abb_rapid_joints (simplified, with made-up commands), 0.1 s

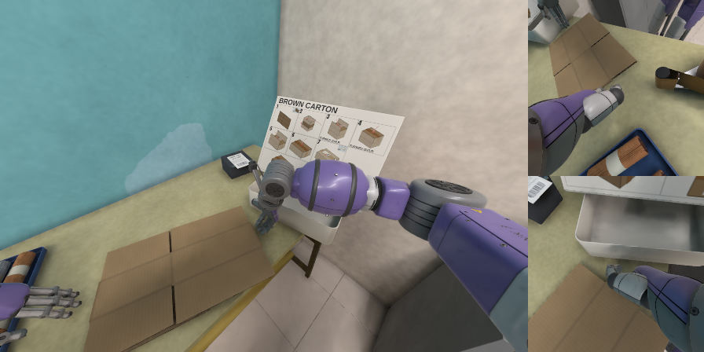R joints 88 36 -81 102 -114 76 -44, 493 -30 72, -5 71 -71, 38 -64 -67, 2, tips 53 89 71, 21 105 124, 4 106 125, -12 107 122. L joints 15 79 -4 91 91 -77 -76, 345 496 46, -11 39 -92, -23 88 40, 42, tips 56 -91 68, 27 -143 97, 5 -153 102, -17 -145 97. Torso joints 476. Base. Camera 149 -16 520, 78 -15 -60, -18 -98 0
T_ROB_R: MoveAbsJ [87.8,35.9,-80.7,101.7,-114.1,75.7,-43.5], v10, fine, tool0;
T_ROB_R: g_MoveTo 2.3;
T_ROB_R: Set_thumb [52.6,88.5,71.3];
T_ROB_R: Set_index [21.1,105.4,124.3];
T_ROB_R: Set_middle [4.2,106.2,125.0];
T_ROB_R: Set_ring [-12.2,106.7,121.9];
T_ROB_L: MoveAbsJ [14.6,78.6,-4.0,91.3,91.3,-77.2,-75.5], v10, fine, tool0;
T_ROB_L: g_MoveTo 41.9;
T_ROB_L: Set_thumb [56.2,-91.2,68.1];
T_ROB_L: Set_index [26.8,-143.2,96.9];
T_ROB_L: Set_middle [4.5,-153.1,101.9];
T_ROB_L: Set_ring [-17.4,-144.6,97.4];
Set_torso [476.3];
Set_base [0.0,0.0,0.0];

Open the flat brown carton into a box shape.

T_ROB_R: MoveAbsJ [87.3,35.8,-80.9,101.2,-114.6,75.1,-43.7], v40, fine, tool0;
T_ROB_R: g_MoveTo 2.2;
T_ROB_R: Set_thumb [52.3,88.4,71.2];
T_ROB_R: Set_index [21.1,105.6,124.5];
T_ROB_R: Set_middle [4.3,105.9,125.9];
T_ROB_R: Set_ring [-12.2,105.8,121.9];
T_ROB_L: MoveAbsJ [15.4,77.8,-4.9,90.8,90.5,-77.1,-75.8], v40, fine, tool0;
T_ROB_L: g_MoveTo 41.6;
T_ROB_L: Set_thumb [54.6,-91.2,68.1];
T_ROB_L: Set_index [26.9,-143.2,96.9];
T_ROB_L: Set_ring [-17.5,-145.2,97.0];
